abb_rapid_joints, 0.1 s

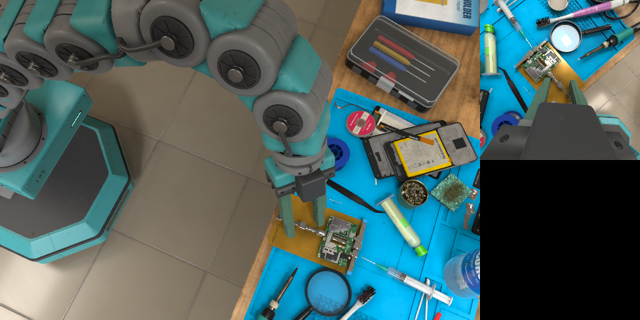R joints -10 13 0 7 -21 32 49, 729 -3 33, 30 -30 -90, -71 -71 0, 36. Torso joints 209. Camera 695 -180 683, -13 33 -93, 92 39 1
MoveAbsJ [-9.6,13.5,-0.1,6.6,-20.5,32.5,49.1], vmax, fine, tool0;
g_MoveTo 35.7;
Set_torso [208.7];

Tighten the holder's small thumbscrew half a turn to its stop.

g_MoveTo 36.3;
